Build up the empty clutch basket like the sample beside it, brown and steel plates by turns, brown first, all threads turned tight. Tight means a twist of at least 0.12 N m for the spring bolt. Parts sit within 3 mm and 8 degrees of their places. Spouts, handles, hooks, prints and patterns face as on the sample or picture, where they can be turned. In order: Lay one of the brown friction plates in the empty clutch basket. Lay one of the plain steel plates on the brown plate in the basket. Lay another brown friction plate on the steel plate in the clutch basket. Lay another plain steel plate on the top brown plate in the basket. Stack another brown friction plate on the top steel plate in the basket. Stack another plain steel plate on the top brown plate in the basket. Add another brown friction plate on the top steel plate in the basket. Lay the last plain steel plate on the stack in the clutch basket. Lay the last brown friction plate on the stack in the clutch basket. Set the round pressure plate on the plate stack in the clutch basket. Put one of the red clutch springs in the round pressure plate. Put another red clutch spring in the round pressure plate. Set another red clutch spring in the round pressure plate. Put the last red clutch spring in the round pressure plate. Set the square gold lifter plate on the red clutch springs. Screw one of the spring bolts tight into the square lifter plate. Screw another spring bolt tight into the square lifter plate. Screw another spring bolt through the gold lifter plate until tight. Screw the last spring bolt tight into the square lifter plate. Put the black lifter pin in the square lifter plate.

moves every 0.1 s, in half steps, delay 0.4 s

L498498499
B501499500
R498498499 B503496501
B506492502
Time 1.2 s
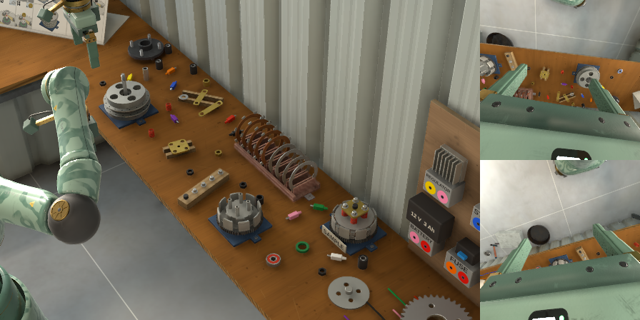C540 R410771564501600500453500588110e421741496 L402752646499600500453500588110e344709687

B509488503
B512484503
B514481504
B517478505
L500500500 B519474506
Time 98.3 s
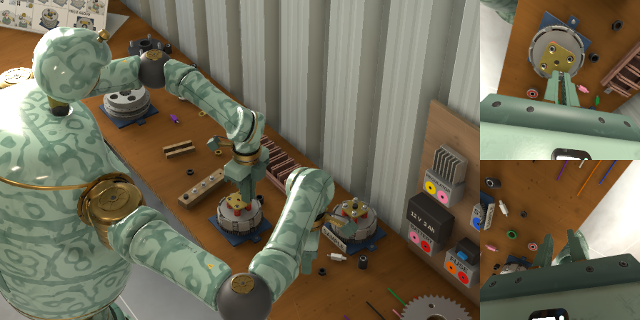C540 R529803521500600500482500402026e496750455 L497818585499600499584501554008e444757634

L499500502501610498500
L499500502501610498500
L499500502500610500500
L499500502500610500500
L499500502501610498500
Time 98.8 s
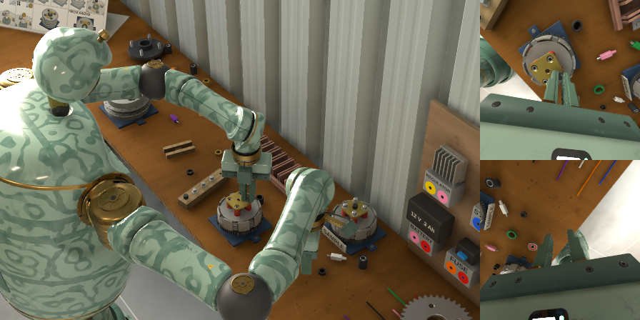C540 R529803521500600500482500402026e496750455 L497818585499600499590500456008e443765634

L499500502501610498500
L499500502500610500500
L499500502500610500500
L499500502500600500500
L499500502500584500500
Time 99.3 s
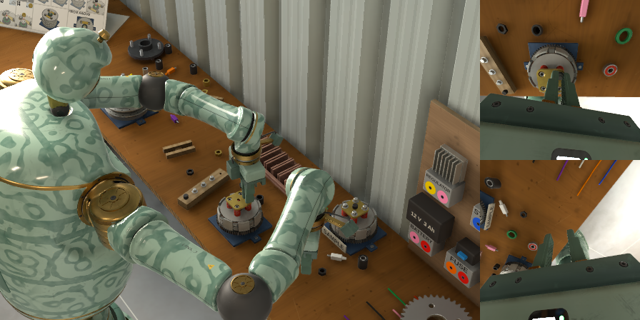C540 R529803521500600500482500402026e497750456 L497818585499600499518499402008e442772632

L499500502500556500500
L499500502500530500512
L499500502500512500500
L498500499500496500500
L499500497501460498500
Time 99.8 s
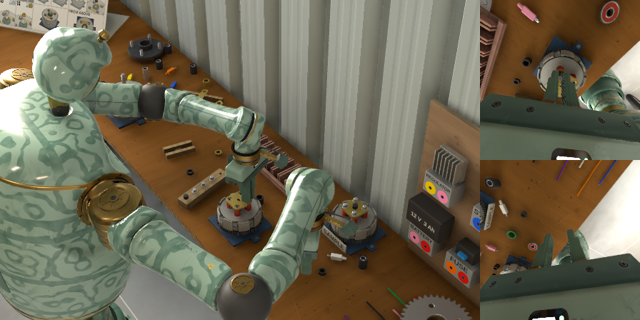C540 R529803521500600500482500402026e497750456 L497818585499600499432499427008e442776630

L499498497501422498500
L498498499500400500500
L498498499500392500500
L498498499500390500500e503482508
L500498500500390500500
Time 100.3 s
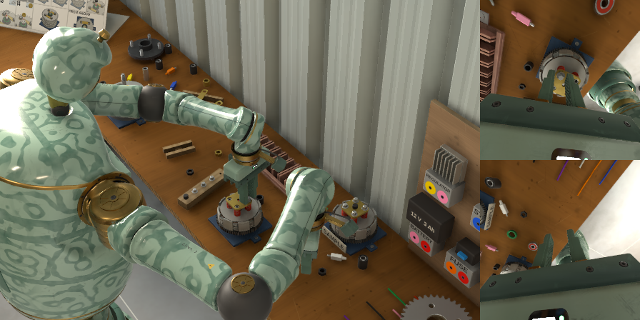C540 R529803521500600500482500402026e497750456 L497818585500600500444500417020e442775631

L500500500500390500500
L500498500498388499500
L498498499498388499500
L498498499500390500500
L498498499500390500500
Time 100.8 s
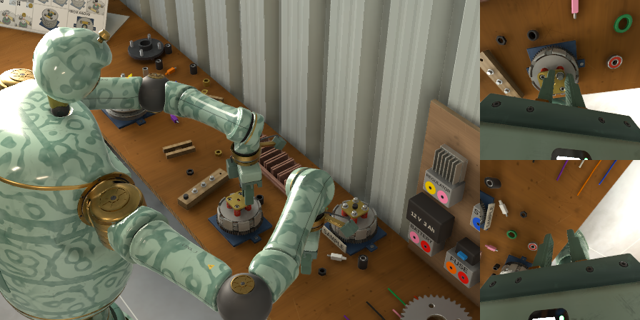C540 R529803521500600500482500402026e497751456 L497818585499600500550500413020e443769633

L500498500500390500500
L500498500500390500500
L498500499500390500500
L498500499498390499500
L500498500498390499500
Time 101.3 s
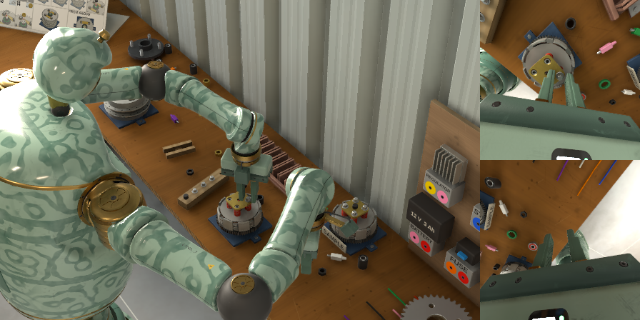C540 R529803521500600500482500402026e497751456 L497818585500600500600500500020e444761634

L499498502499388502500
L498498499499388502500
L498498499500390500500
L498498499500390500500
L500498500500390500500
